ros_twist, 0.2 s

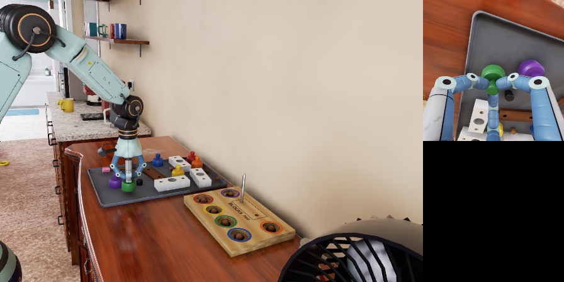R 384 246 1017, 0 0 -100, 4 100 0, 13, tips 0 -16 131, 13 6 132, -12 7 132. Base. Camera 342 -771 1480, 29 91 -30, 96 -28 6

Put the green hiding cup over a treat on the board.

twist: {linear: {x: 0.132, y: -0.131, z: 0.056}, angular: {x: -0.01, y: 0.02, z: -0.02}}
gripper: {position: 0.000}
thumb: {thumb_x: 0.000, thumb_y: 0.000, thumb_z: 0.000}
index: {index_x: 0.000, index_y: 0.000, index_z: 0.000}
middle: {middle_x: 0.000, middle_y: 0.000, middle_z: 0.000}
cmd_vel: {linear: {x: 0.000, y: 0.000}, angular: {z: 0.00}}
